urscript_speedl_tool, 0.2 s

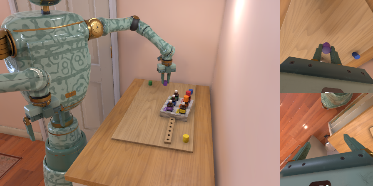R -346 498 668, 0 100 0, 66 0 75, 110. L 169 569 1286, 0 100 1, 98 0 22, 26. Base. Camera 1526, 0 45 89, 100 0 0

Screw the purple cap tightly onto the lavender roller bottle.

speedl(in_tool([0.000, 0.000, 0.000, 0.00, 0.00, 0.00]), a=5) # right
rq_move(0) # right
speedl(in_tool([-0.260, -0.076, -0.118, 0.01, 0.01, -1.65]), a=5) # left
rq_move(203) # left
set_base([0.000, 0.000, 0.00])
